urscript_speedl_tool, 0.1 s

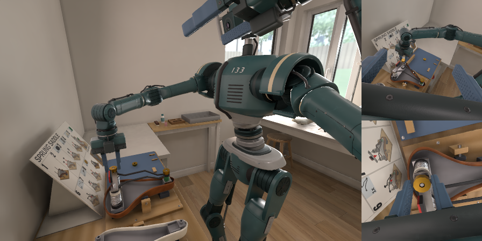R -261 335 559, 1 100 -1, 92 -1 40, 32. L 59 -69 357, -67 32 67, 71 2 70, 110. Base. Camera 480, -1 28 96, 100 2 0

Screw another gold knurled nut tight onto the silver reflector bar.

speedl(in_tool([0.000, -0.003, -0.003, 0.00, -0.02, -2.05]), a=5) # right
rq_move(182) # right
speedl(in_tool([0.000, 0.000, 0.000, 0.00, 0.00, 0.00]), a=5) # left
rq_move(0) # left
set_base([0.000, 0.000, 0.00])
